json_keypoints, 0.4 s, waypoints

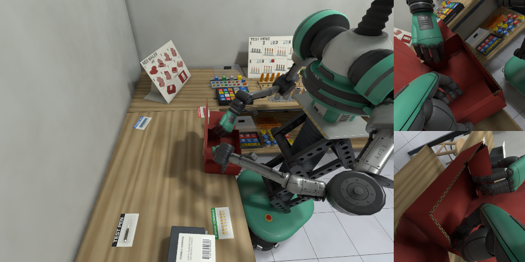R 424 -82 48, 52 -25 -82, 23 96 -15, 0, tips 17 39 124, 21 52 126, 6 50 124, -11 47 120, -27 49 109. L 431 109 48, 0 0 -100, 14 99 0, 50, tips 15 -15 125, 21 -80 125, 4 -80 124, -13 -77 122, -27 -88 109. Base. Camera 565 583 713, -3 -72 -69, -100 5 -1
{"right": {"points": [362.5, -51.8, 146.5, 422.1, -91.9, 49.9, 426.8, -72.7, 46.9], "thumb": [16.7, 39.4, 123.7], "index": [21.0, 51.7, 126.0], "middle": [6.4, 49.6, 124.1], "ring": [-11.5, 46.6, 119.9], "little": [-27.4, 49.1, 109.2]}, "left": {"points": [431.0, 108.8, 167.7, 435.8, 144.0, 47.8, 425.7, 74.4, 47.6], "thumb": [15.3, -14.8, 124.6], "index": [20.9, -79.8, 124.6], "middle": [4.3, -80.4, 123.8], "ring": [-12.6, -77.2, 121.6], "little": [-26.8, -88.0, 109.5]}, "base": [0.0, 0.0, 0.000]}

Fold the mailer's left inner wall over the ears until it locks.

{"right": {"points": [362.9, -52.0, 145.2, 422.6, -92.3, 48.7, 427.3, -73.1, 45.6], "thumb": [21.4, 81.4, 97.7], "index": [18.7, 25.4, 112.0], "middle": [5.3, 37.1, 116.6], "ring": [-10.9, 42.4, 117.4], "little": [-28.0, 48.8, 109.1]}, "left": {"points": [432.2, 111.2, 183.5, 435.2, 135.9, 63.6, 428.2, 87.4, 63.4], "thumb": [15.3, -25.1, 123.4], "index": [20.9, -74.8, 125.2], "middle": [4.3, -79.4, 124.8], "ring": [-12.5, -75.2, 121.6], "little": [-27.7, -77.1, 109.0]}, "base": [0.0, -0.2, 0.000]}
